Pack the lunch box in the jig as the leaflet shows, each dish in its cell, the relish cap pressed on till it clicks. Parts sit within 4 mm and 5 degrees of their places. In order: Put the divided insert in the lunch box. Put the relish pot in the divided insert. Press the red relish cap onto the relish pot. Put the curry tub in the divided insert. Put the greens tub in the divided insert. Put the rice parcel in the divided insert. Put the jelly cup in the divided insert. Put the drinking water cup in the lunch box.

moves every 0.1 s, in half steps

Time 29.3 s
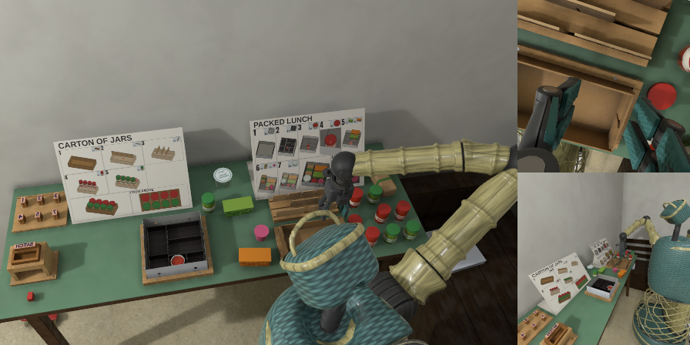C550 R573827485499600500598501520062e685734459

R545500517500500498500e572628510
R547500518e563638508
R551502517e558642501
R551502517e548636495
R551506517e539634491
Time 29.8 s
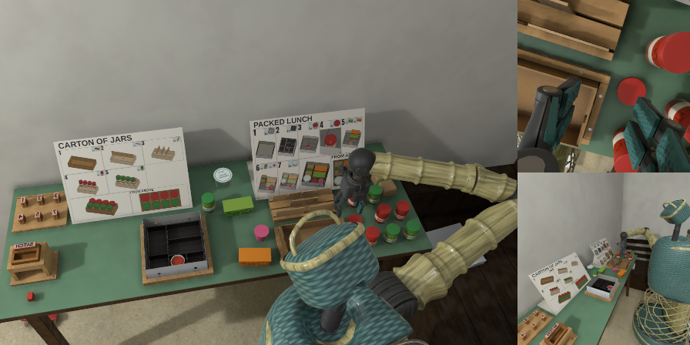C550 R587828490499600499598501520062e703774460

R551524519e530640489
R551542519502500498500
R538546512
R517540504e508542488
R504524501
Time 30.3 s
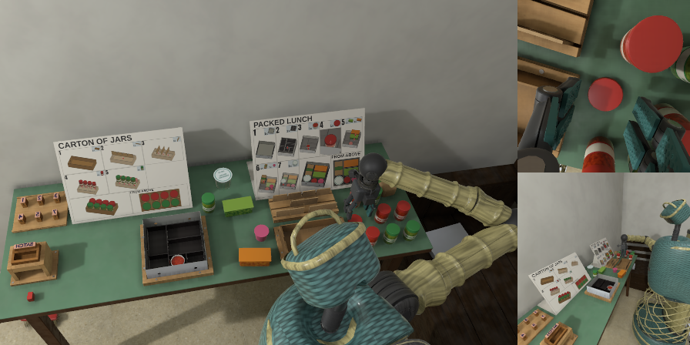C550 R597838493499600500598501520062e708805456

hold
hold
hold
hold
hold
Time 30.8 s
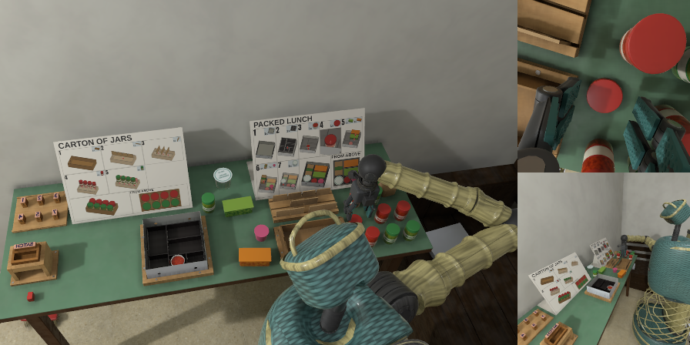C550 R597838493500600500598500520062e709804455

hold
R498500500
hold
R498498500
hold
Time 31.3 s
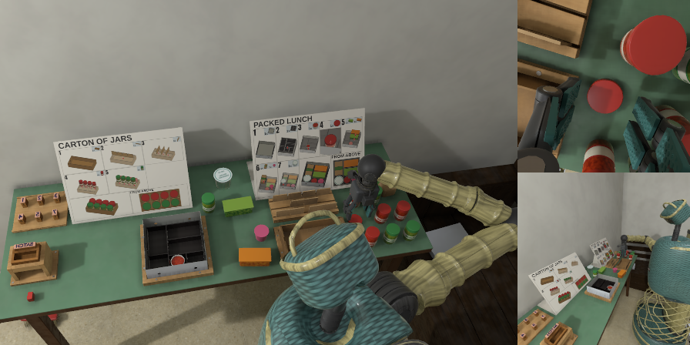C550 R596838493500600500598500520062e708804456

hold
R500500500500518500500
R500500500500536500500
R500500498500546498500
R500500498500550498500
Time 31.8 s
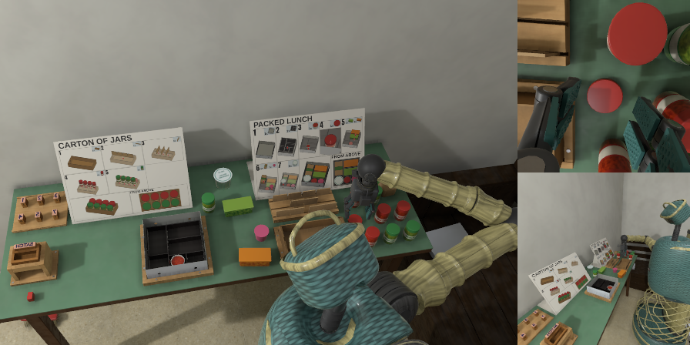C550 R596838493500600500600500492062e708803456

R500498498500552500500e503494497
R502498500500552500500
R500500500500550500500
R500500500500550500500
R500498498500552500500
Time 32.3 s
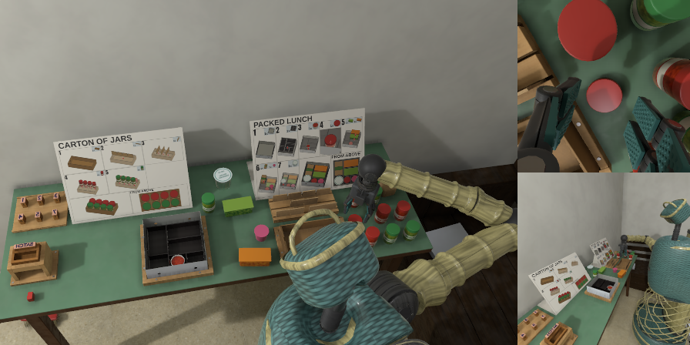C550 R597838493500600500583500445062e709803455

R500498498500550498500
R500500500500544498500
R500500500500534500500
R500500498500518500500
R500500498500506500500
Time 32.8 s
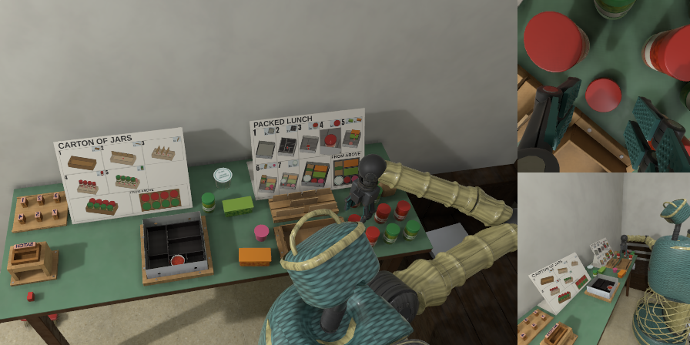C550 R597838493500600500563500422062e709803455

hold
hold
R498514500
R498532500
R500538500
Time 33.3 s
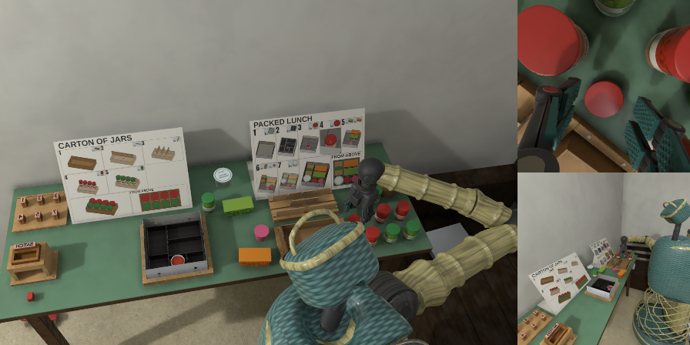C550 R597843493500600499562500422062e709804454

R500536500
R498530498
R498522498
R500510498
R500502498
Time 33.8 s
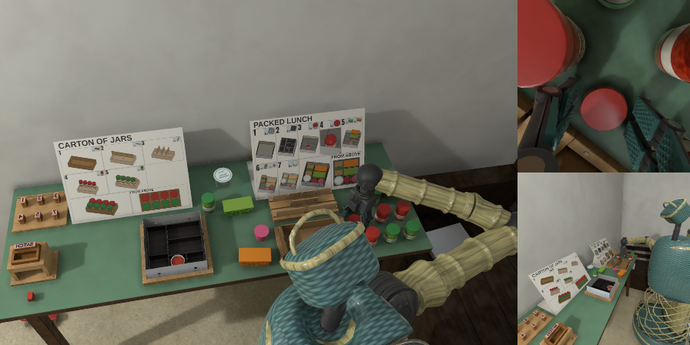C550 R597849493500600499563500422062e709806453

hold
R500500500502500500478
R500500500
hold
hold
hold
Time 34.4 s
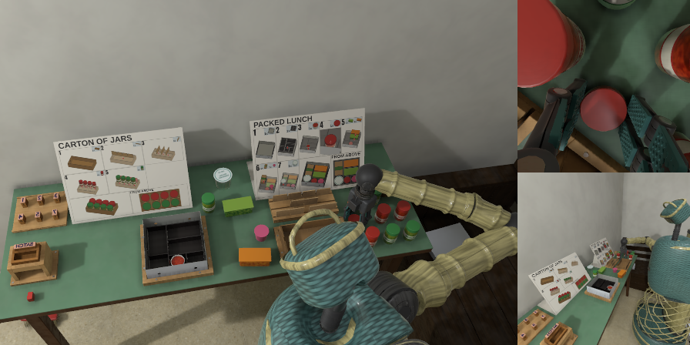C550 R597849493500600500562500422049e710807453

hold
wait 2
R498476500500496500500
R496452499500492500500
R487430497500486500500
R474418492498482498500
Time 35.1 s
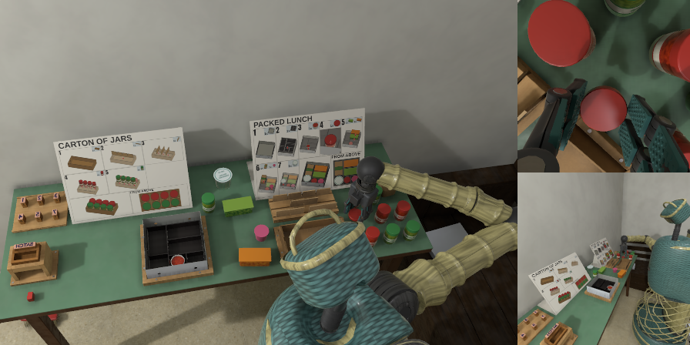C550 R595838493500600501569501427049e709802455

R447424483498478498500e471394545
R421442475500478500500e451374556
R403468470500478500500
R399488469498480502500
R396498468498482502500
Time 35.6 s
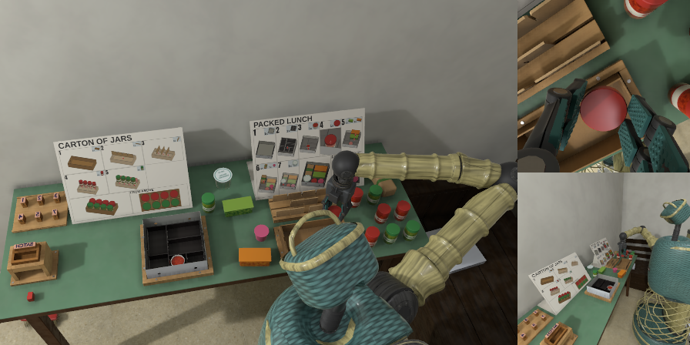C550 R572827485501600500582499443049e693767471

R394500466498482502500e401394561
R392500465499482504500
R394502464499482504500
R394500466498482502500e380424549
R390500467500480502500e371436547
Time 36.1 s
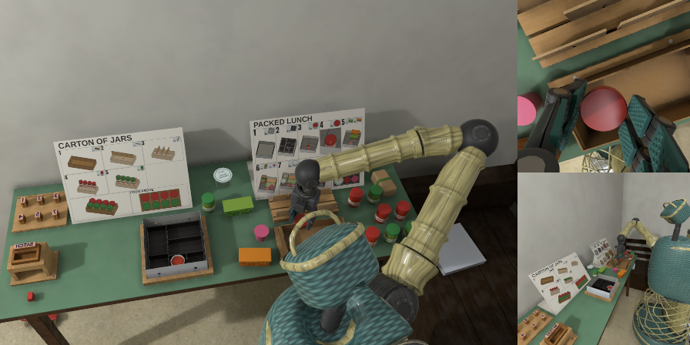C550 R542827476501600500591499458049e661740486

R390502467498482502500e372446541
R392502465498482502500e374456534
R394500466498482502500e375466528
R392500467498480502500e374472524
R390500467501480504500e375478520
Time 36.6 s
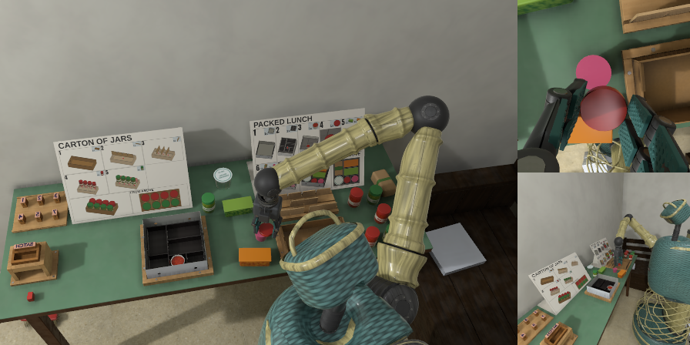C550 R513827466501600500597499475049e624727495

R392502467500482502500e378484515
R392502467498482502500e379492511
R392502467498482502500e382496506
R392500467500482502500e385500501
R392500467500482502500e389506498
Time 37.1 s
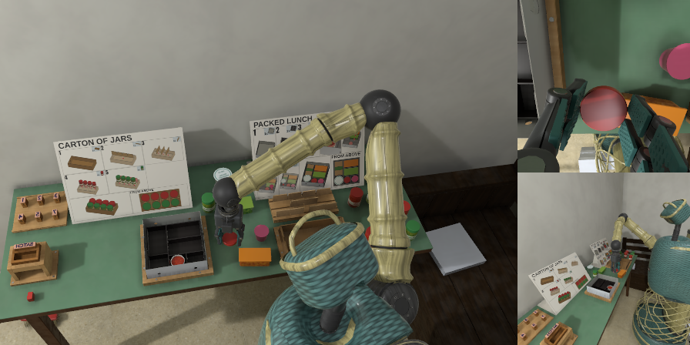C550 R483827457501600500600499493049e590724497

R392502467500482502500e390508494
R392502467498480502500e391512490
R392502467498480502500e396516486
R392502467500482502500e398518484
R401506469500484502500e406522482
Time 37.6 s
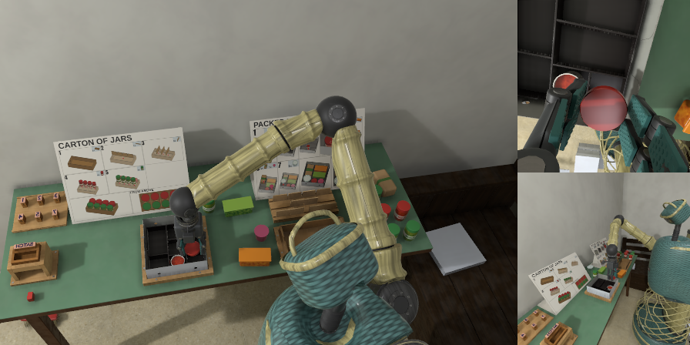C550 R454827447501600500599499510049e560727493

R416514474500484502500e421524485
R445524484501486504500e445524494
R474532494500490502500
R492524500
R496508501
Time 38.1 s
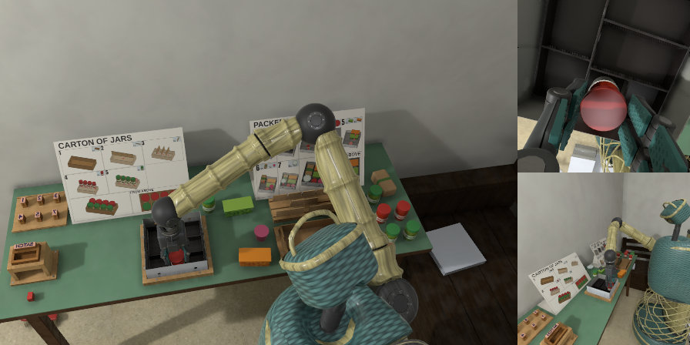C550 R444833444501600500598499520049e546732491

R498500498500500502500
R500500500
hold
R500510502
R501522504498500500500
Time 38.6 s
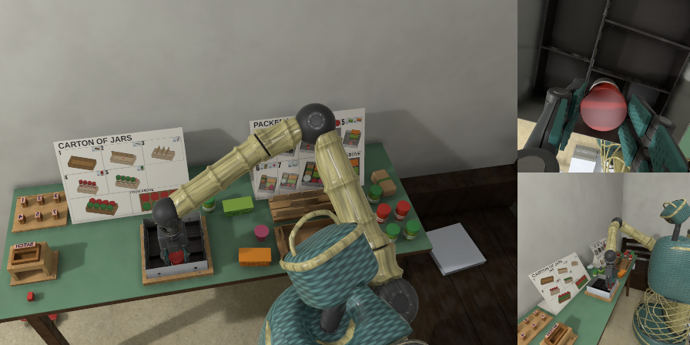C550 R444835444500600500598500520049e546733491

R501528504e496518509
R500526502e494518508
R500520500
R500514498
R500512498
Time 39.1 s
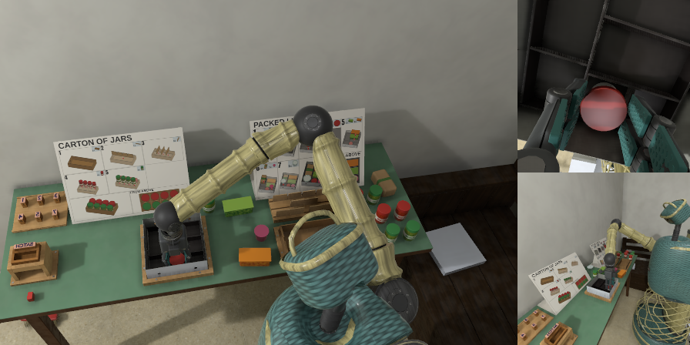C550 R444840445500600499598500520049e545736493

R500510500
R500510500
R500508500
R500510500
R500512500
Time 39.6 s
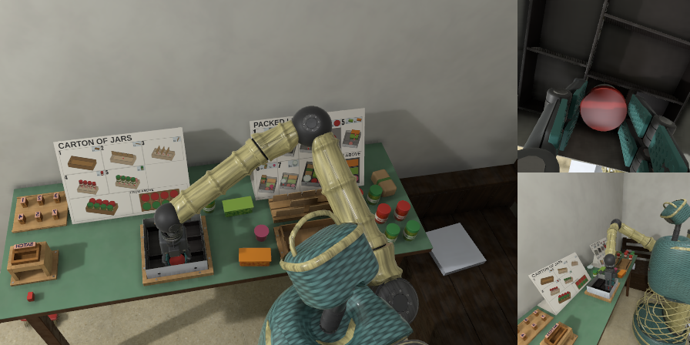C550 R444842445500600499598501520049e544736493

R500512500
R500512500
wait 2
R500510500
R500504500
R500502500
R500500500
R500498500
Re501504504
hold
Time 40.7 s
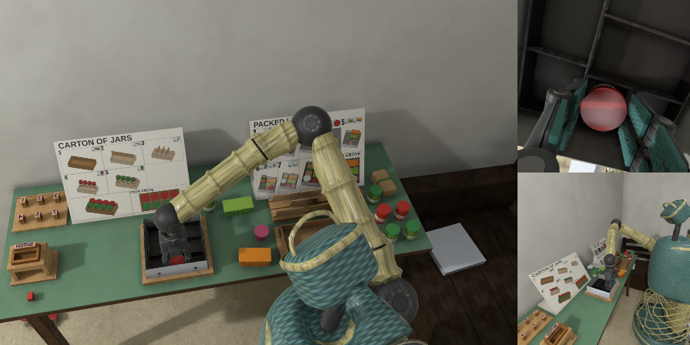C550 R444842445500600499598500520049e544736493

hold
hold
hold
R502500500
hold
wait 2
